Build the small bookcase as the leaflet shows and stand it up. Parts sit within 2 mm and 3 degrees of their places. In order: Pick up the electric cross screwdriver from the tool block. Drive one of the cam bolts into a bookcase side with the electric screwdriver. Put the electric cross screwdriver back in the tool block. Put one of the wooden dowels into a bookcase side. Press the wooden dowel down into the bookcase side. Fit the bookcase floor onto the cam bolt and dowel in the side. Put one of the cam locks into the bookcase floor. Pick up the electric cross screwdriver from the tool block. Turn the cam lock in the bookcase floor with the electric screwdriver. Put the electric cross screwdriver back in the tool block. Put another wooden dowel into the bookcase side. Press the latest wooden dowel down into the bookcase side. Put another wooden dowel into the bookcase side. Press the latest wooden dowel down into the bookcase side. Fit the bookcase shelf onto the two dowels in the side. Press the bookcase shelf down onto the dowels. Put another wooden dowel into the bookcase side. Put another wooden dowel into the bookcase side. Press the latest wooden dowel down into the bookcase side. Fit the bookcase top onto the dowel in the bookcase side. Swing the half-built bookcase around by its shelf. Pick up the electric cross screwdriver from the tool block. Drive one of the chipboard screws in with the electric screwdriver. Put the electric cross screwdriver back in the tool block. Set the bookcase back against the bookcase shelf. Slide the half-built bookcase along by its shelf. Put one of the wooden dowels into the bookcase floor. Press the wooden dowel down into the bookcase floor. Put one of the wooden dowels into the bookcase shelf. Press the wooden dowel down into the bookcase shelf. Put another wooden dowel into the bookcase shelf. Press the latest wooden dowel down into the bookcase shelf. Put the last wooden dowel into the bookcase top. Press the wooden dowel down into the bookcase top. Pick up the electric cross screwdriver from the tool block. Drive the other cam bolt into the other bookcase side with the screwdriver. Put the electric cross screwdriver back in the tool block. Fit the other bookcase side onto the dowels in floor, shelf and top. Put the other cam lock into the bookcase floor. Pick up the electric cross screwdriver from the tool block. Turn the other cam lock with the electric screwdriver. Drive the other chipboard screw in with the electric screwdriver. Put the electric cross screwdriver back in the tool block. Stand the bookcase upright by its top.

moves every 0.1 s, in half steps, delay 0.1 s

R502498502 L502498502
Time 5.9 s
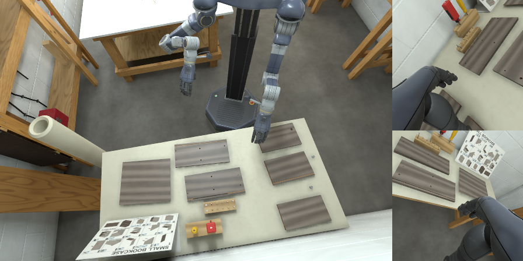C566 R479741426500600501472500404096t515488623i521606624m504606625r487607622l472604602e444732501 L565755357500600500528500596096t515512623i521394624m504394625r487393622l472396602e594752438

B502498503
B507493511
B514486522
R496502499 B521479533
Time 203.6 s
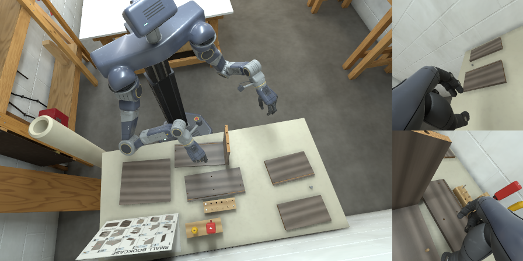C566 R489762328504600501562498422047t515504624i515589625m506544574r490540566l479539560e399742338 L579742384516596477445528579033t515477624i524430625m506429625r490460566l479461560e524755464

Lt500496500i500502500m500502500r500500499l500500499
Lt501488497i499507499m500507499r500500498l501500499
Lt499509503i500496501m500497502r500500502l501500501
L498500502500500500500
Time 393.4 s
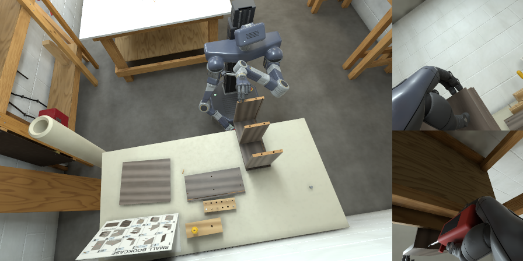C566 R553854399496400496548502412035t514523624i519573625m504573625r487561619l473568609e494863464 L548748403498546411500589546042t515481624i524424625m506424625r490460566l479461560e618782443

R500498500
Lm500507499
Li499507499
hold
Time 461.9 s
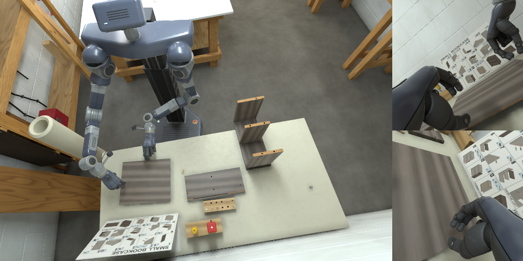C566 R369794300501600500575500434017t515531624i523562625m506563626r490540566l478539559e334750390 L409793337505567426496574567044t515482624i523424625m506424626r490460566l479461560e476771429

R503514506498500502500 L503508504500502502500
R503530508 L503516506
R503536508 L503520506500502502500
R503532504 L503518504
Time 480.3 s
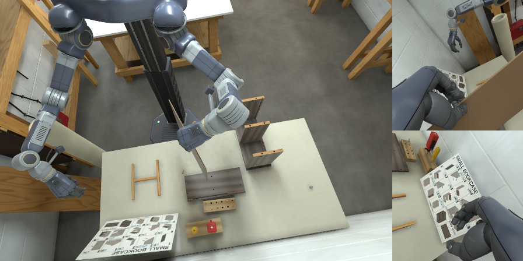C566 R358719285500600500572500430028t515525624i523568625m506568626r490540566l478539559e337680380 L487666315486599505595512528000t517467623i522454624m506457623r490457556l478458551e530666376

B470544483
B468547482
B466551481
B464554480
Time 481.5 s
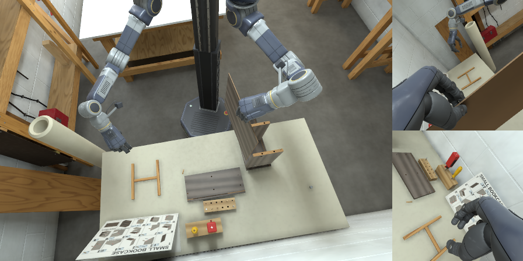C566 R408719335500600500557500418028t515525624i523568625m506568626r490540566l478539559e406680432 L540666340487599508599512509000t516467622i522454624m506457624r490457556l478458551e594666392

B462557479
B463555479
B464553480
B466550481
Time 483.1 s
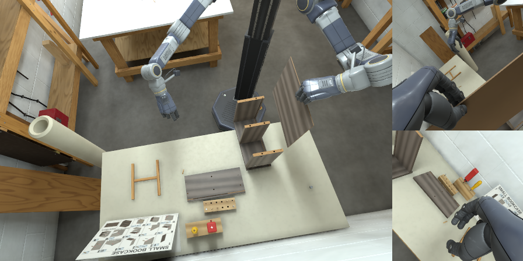C566 R459719370499600500543500410028t515525624i523568625m506568626r490540566l478539559e468680465 L590666353488599510599512493000t516467622i522455624m506457623r490457556l478458551e648666396

hold
hold
hold
L492516513e509504507
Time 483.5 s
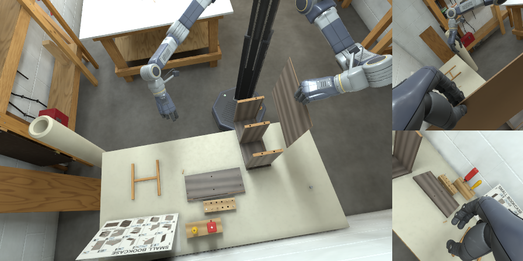C566 R458719370500600500543500410028t515525624i523568625m506568626r490540566l478539559e468680465 L589666353489599510599512493000t516467622i522455624m506457623r490457556l478458551e648666396

L478538519500502500500e512512511
L474544520
L474538520
L483522512
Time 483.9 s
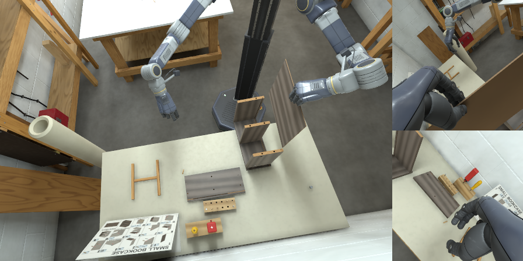C566 R458719370500600500543500410028t515525624i523568625m506568626r490540566l478539559e468680465 L585674356489599510599512492000t516467622i522455624m506457623r490457556l478458551e649671399

L495506507
hold
hold
hold
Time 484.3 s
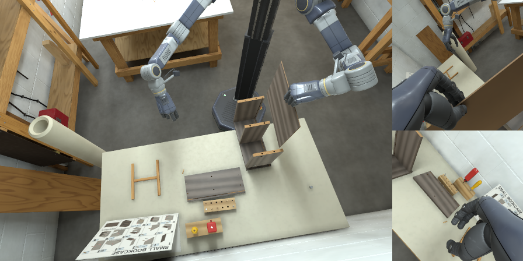C566 R458719370500600500543500410028t515525624i523568625m506568626r490540566l478539559e468680465 L583676357489599510599512492000t516467622i522455624m506457623r490457556l478458551e649672399

hold
Re509502491
Re520510485 Li492526482
Re528516480
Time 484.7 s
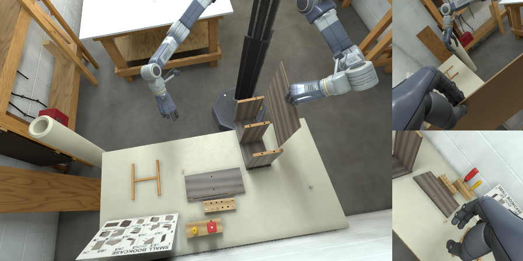C566 R458719370500600500543500410028t515525624i523568625m506568626r490540566l478539559e470681464 L583676357489599510599512492000t516467622i522455624m506457623r490457556l478458551e649672399

Re531514478
Re531512478
Re531508478
Re531506476
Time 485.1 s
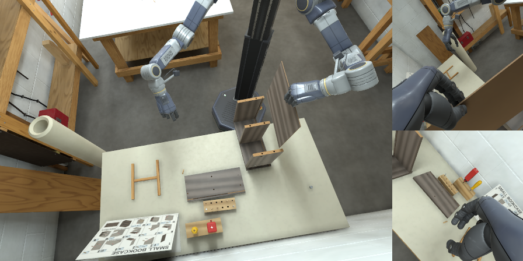C566 R458719370500600500543500410028t515525624i523568625m506568626r490540566l478539559e477685460 L584676357489599510599512492000t516467622i522455624m506457623r490457556l478458551e649672399

Re531504476
Re531502476
Re531498476
Re531494476
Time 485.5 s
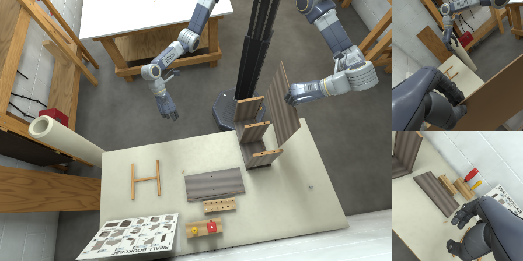C566 R458719370500600500543500410028t515525624i523568625m506568626r490540566l478539559e484686455 L584676357489599510599512492000t516467622i522455624m506457623r490457556l478458551e649672399

Re529492474
Re529492474
Re527488474
Re527484476
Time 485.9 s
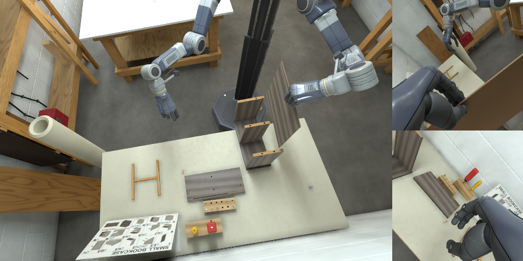C566 R459719370500600500543500410028t515525624i523568625m506568626r490540566l478539559e491686450 L584676357489599510599512492000t516467622i522455624m506457623r490457556l478458551e649672399

R499498504e527482476
Re525482474
R508500511496498503500e532498486
R524500525491492505500
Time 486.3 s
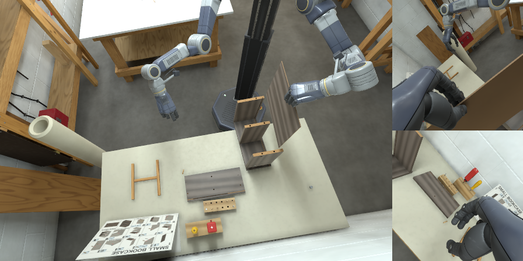C566 R459719370500600499544499410028t515525624i523568625m506568626r490540566l478539559e498684446 L584676357489599510599512492000t516467622i522455624m506457623r490457556l478458551e649672399

R540504543483486510500
R554506557478482513500
R561506562476480513500
R561508564473478512500
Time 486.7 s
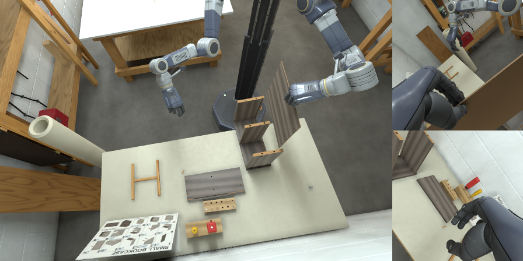C566 R468720379492599485553491416028t515525624i523568625m506568626r490540566l478539559e510699455 L584676357489599510599512492000t516467622i522455624m506457623r490457556l478458551e649672399

R561508562473478512500
R561510562475478511500
R561510561476478513500
R559510563474478514500e534542590
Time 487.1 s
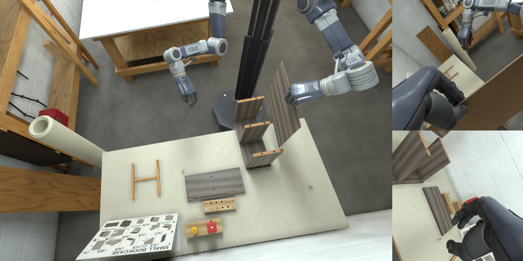C566 R481722391487593465568482428028t515525624i523568625m506568626r490540566l478539559e520712474 L584676357489599510599512492000t516467622i522455624m506457623r490457556l478458551e649672399

R566506558473478512500
R579498550475480511500
R590496538475480511500
R596498525475480511500
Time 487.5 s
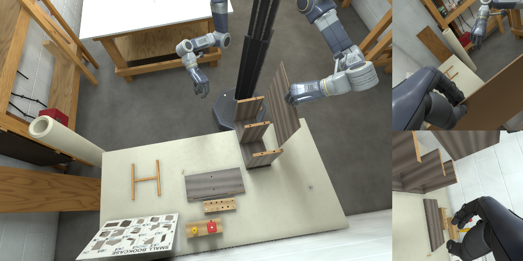C566 R497722401484582445580478444028t515525624i523568625m506568626r490540566l478539559e524719498 L584676357489599510599512492000t516467622i522455624m506457623r490457556l478458551e649672399

R597502517475478511500
R595508516473478512500
R591512516473478512500
R589514516474478514500
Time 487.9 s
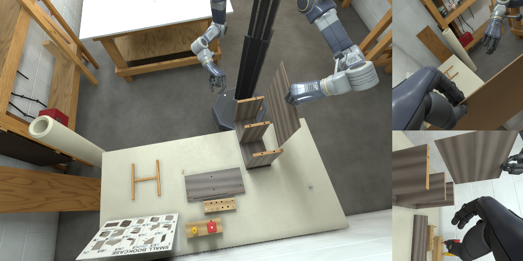C566 R519723404487569428590477462028t515525624i523568625m506568626r490540566l478539559e519718519 L584676357489599510599512492000t516467622i522455624m506457623r490457556l478458551e649672399

R589512516474480514500
R589512516474480514500
R589514516474478514500
R587514515473478512500
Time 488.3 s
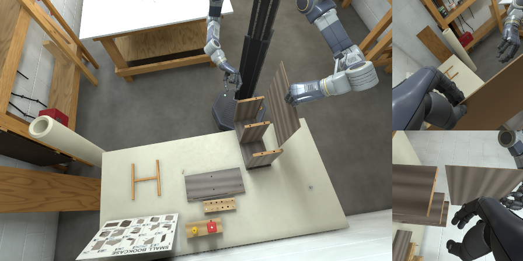C566 R539725406493552415596481481028t515525624i523568625m506568626r490540566l478539559e513716529 L584676357489599510599512492000t516467622i522455624m506457623r490457556l478458551e649672399

R587514515473478512500e470496504
R589512514474478514500e473498494
R589514514474478514500e482502484
R587512515474478514500
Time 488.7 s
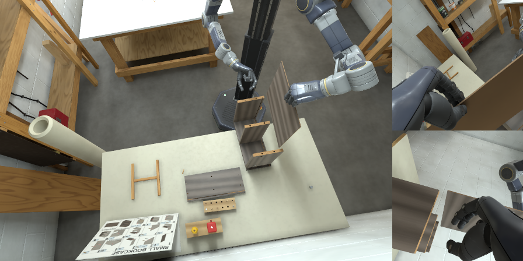C566 R559728409504534406599489500028t515525624i523568625m506568626r490540566l478539559e508715528 L584676357489599510599512492000t516467622i522455624m506457623r490457556l478458551e649672399

R580512513476480513500
R566508511479484511500
R543504508485488506500
R519502506
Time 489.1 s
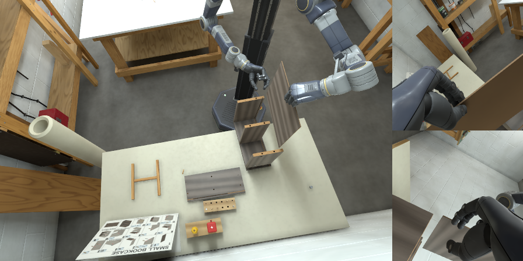C566 R576730410514519403599499515028t515525624i523568625m506568626r490540566l478539559e508716524 L584676357489599510599512492000t516467622i522455624m506457623r490457556l478458551e649672399

hold
hold
hold
hold
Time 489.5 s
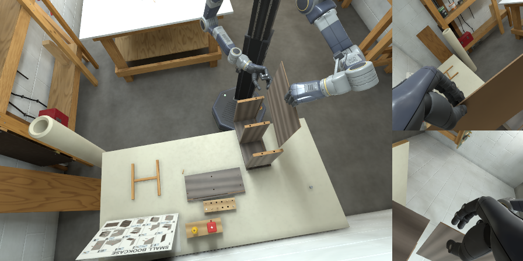C566 R577730410516517403599500516028t515525624i523568625m506568626r490540566l478539559e508716524 L584676357489599510599512492000t516467622i522455624m506457623r490457556l478458551e649672399

hold
R498498502
Lt500459477i492526481m496520483
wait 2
R497500504 L497496504502496498500m496520485
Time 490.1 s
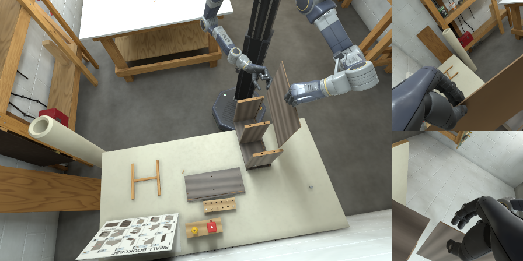C566 R577730410516517403599500516028t515525624i523568625m506568626r490540566l478539559e508716524 L584676357489599510599512492000t516467623i522455623m506457623r490457556l478458551e649672399

R495500507 L495496505504490497500
L495496505504488497500
L497496506502488500500
hold
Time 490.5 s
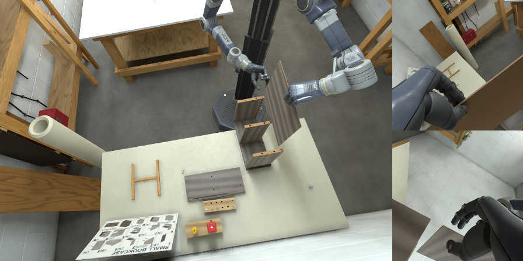C566 R576730411516517403599500516028t515525624i523568625m506568626r490540566l478539559e507716524 L583676357489599511599511500000t516467623i522455623m506457623r490457556l478458551e650672399

L499498504
hold
hold
hold
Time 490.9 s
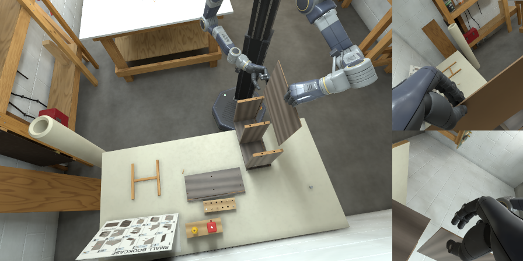C566 R576730411516517403599500516028t515525624i523568625m506568626r490540566l478539559e507716524 L583676357489599511599511501000t516467623i522455623m506457623r490457556l478458551e650673400

L499496504
hold
L499494504
hold
hold
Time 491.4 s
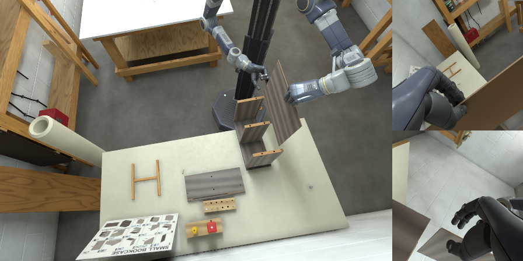C566 R576730411516517403599500516028t515525624i523568625m506568626r490540566l478539559e507716524 L583676357489599511599511501000t516467623i522455623m506457623r490457556l478458551e650673399

L499498504
hold
R499500496 L503500504
R500502484 L508504501
R503504473 L510508501
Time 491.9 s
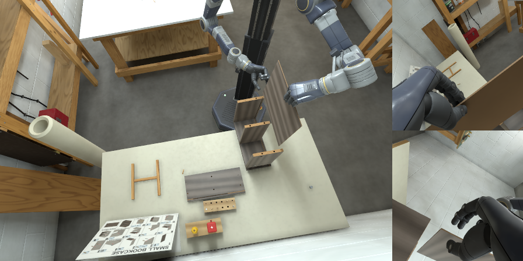C566 R576730410516517403599500516028t515525624i523568625m506568626r490540566l478539559e509717523 L583676357489599511599511501000t516467623i522455623m506457623r490457556l478458551e650673400

R504506469 L508512501
R504506471 L506514501
R503502477 L502514502
R502500488 L499510504
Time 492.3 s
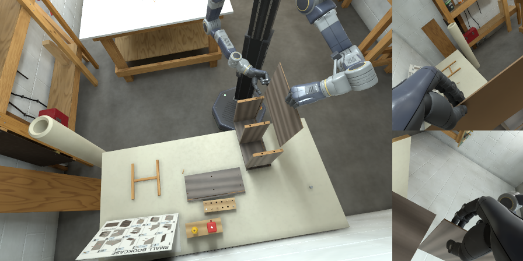C566 R577731403516517403599500516028t515525624i523568625m506568626r490540566l478539559e513718518 L585679356489599511599511501000t516467623i522455623m506457623r490457556l478458551e650675401

R501502494 L497504506
R500500498
L499498504
hold
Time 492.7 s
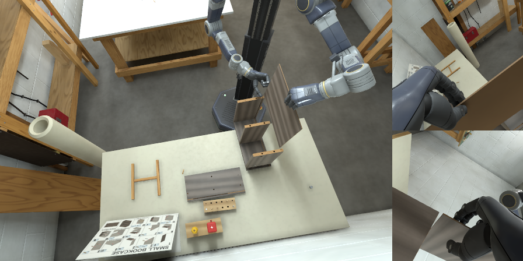C566 R578732401516517403599500516028t515525624i523568625m506568626r490540566l478539559e514719516 L585681357489599511599511501000t516467623i522455623m506457623r490457556l478458551e650676402

hold
hold
R500500500 L498496498i492525482m496520483
R499500496 L499496494
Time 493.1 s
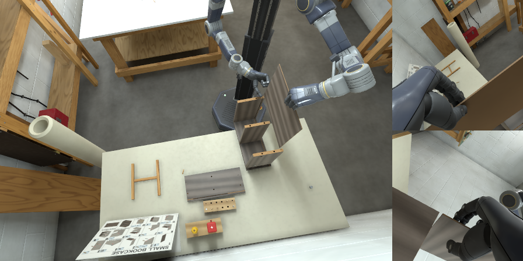C566 R578732401516517403599500516028t515525624i523568625m506568626r490540566l478539559e514719516 L585681356489599511599511501000t516467623i522455623m506457623r490457556l478458551e650676401

L501496496
L504498499
L500498502
L496496503
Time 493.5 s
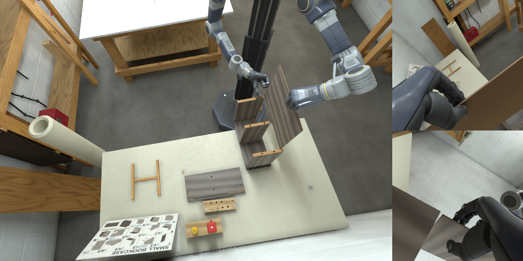C566 R578732400516517403599500516028t515525624i523568625m506568626r490540566l478539559e515719516 L586681355489599511599511501000t516467623i522455623m506457623r490457556l478458551e650675401

L498496502
L502498502
L500498500
L496498501
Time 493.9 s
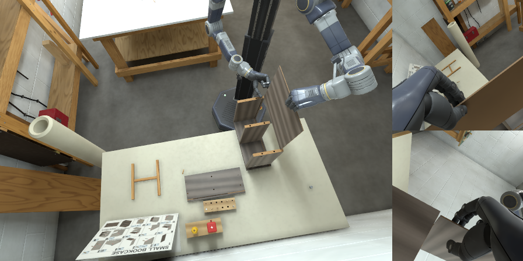C566 R578732400516517403599500516028t515525624i523568625m506568626r490540566l478539559e515719516 L586681354489599511599511501000t516467623i522455623m506457623r490457556l478458551e650675401

L498496500
L504496501
L502496502
L496496501
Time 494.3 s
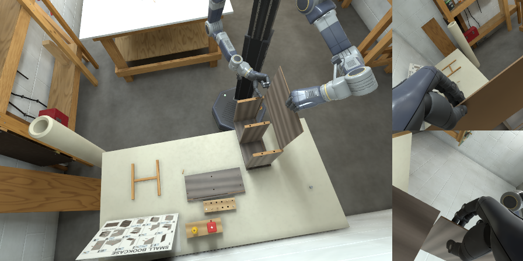C566 R578732400516517403599500516028t515525624i523568625m506568626r490540566l478539559e515719516 L586681354489599511599511501000t516467623i522455623m506457623r490457556l478458551e650675401

hold
L498498502
hold
hold
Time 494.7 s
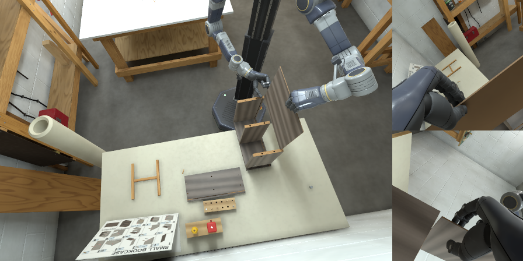C566 R578732400516517403599500516028t515525624i523568625m506568626r490540566l478539559e515719516 L586681353489599511599511501000t516467623i522455623m506457623r490457556l478458551e649674400

hold
Rt500505500i500495500m500494500
hold
Rt500505500i500495500m500494500
Rt500504500i500494500m500494500
Rt500504500i500495500m500494500
